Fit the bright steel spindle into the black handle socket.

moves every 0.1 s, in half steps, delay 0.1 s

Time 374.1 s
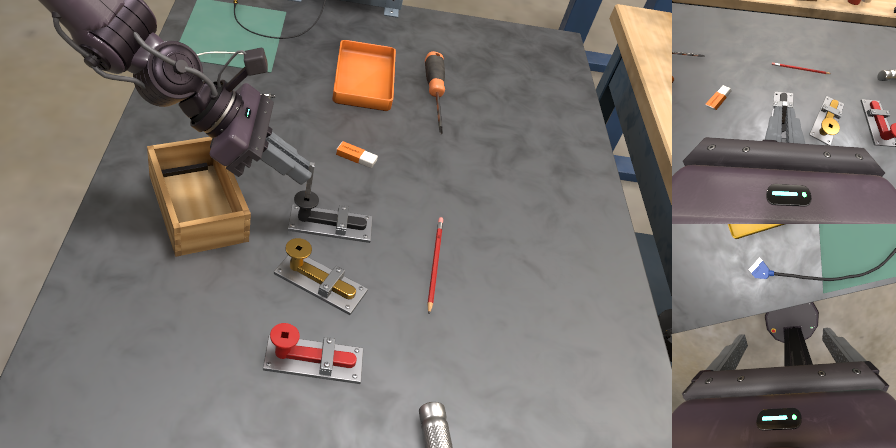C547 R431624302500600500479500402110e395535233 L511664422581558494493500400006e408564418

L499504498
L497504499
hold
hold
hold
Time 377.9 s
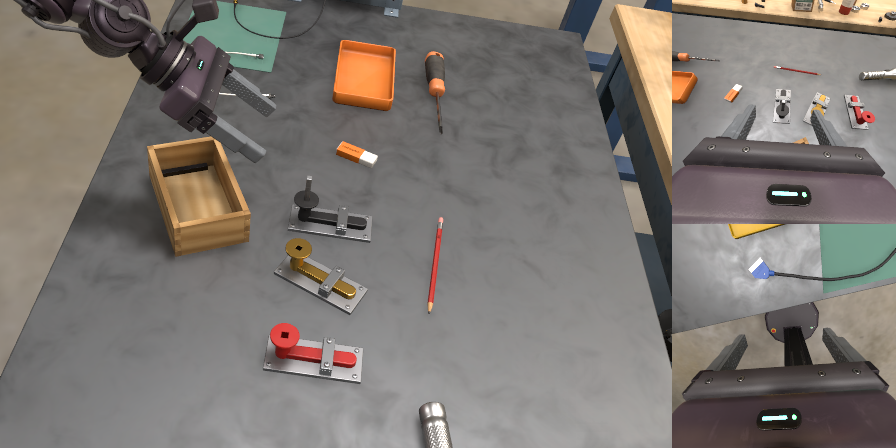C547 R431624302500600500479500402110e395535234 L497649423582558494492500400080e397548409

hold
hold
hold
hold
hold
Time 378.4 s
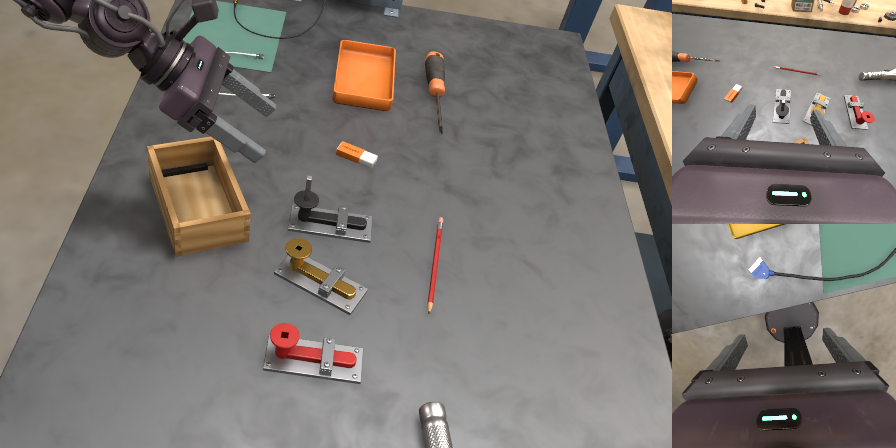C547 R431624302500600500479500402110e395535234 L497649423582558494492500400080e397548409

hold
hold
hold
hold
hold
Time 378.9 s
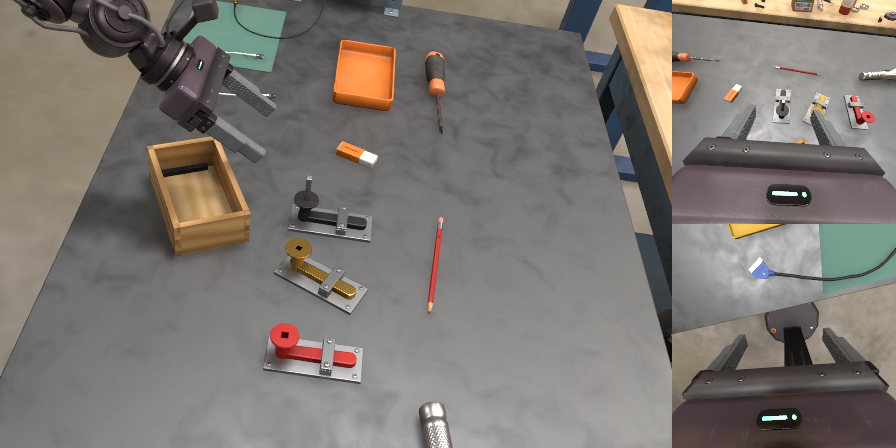C547 R431624302500600500479500402110e395535234 L497649423582558494492500400080e397548409

done
